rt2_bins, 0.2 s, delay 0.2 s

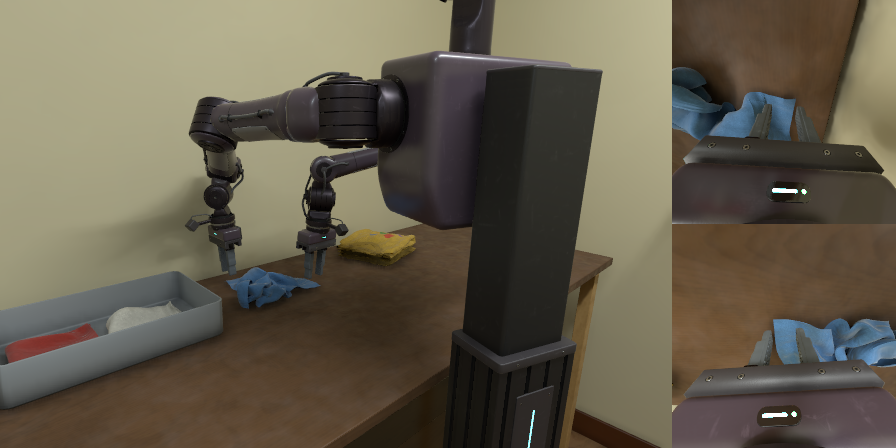R 475 121 845, 4 7 -100, -45 89 5, 34. L 584 331 846, -3 -8 -100, 97 23 -5, 34. Base. Camera -581 541 1271, 88 -40 -25, -41 -91 2

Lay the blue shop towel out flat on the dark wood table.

0 128 128 127 127 127 127 184 128 128 127 129 126 127 183 128 128 128
